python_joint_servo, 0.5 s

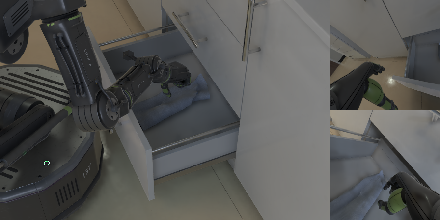R joints -22 24 1 95 2 -34 32, 350 -372 212, 9 -3 -100, 95 -28 10, 19, tips 15 23 125, 15 71 126, 6 43 74, -10 40 66, -22 39 59. L joints 15 3 -57 113 -17 -98 53, 358 -34 394, 0 0 -100, -100 0 0, 96, tips 15 12 123, 21 -106 124, 4 -106 125, -13 -107 122, -28 -104 102. Torso joints 14. Camera -762 -859 1420, 62 29 -73, 41 -91 -2
right.servo_j([-0.377, 0.427, 0.013, 1.661, 0.038, -0.597, 0.554])
right.gripper.move(0.019)
right.move_thumb(0.015, 0.023, 0.125)
right.move_index(0.015, 0.071, 0.126)
right.move_middle(0.006, 0.043, 0.074)
right.move_ring(-0.010, 0.040, 0.066)
right.move_little(-0.022, 0.039, 0.059)
left.servo_j([0.255, 0.053, -1.000, 1.980, -0.302, -1.712, 0.926])
left.gripper.move(0.096)
left.move_thumb(0.015, 0.012, 0.123)
left.move_index(0.021, -0.106, 0.124)
left.move_middle(0.004, -0.106, 0.125)
left.move_ring(-0.013, -0.107, 0.122)
left.move_little(-0.028, -0.104, 0.102)
torso.move(0.014)

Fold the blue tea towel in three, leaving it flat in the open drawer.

right.servo_j([-0.312, 0.695, -0.265, 1.562, 0.298, -0.384, 0.385])
right.move_index(0.015, 0.070, 0.126)
right.move_little(-0.021, 0.039, 0.059)
